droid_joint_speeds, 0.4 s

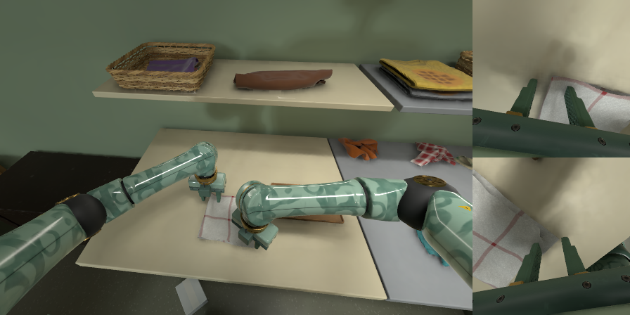R joints 72 16 -100 106 93 -99 159, 342 -16 858, 1 0 -100, -56 -83 0, 33. L joints 52 24 -62 85 86 -111 -94, 480 133 834, 0 -1 -100, 0 -100 1, 44. Torso joints 368. Base. Head 6 46. Camera 135 8 1406, 69 7 -72, 10 -99 0

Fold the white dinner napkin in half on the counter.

[0.00, -0.04, 0.02, -0.03, 0.00, -0.05, -0.53, 0.62, 0.00, 0.00, 0.00, 0.00, 0.00, 0.00, 0.00, 0.60, -0.001, 0.000, 0.000, 0.000, 0.00, 0.00]
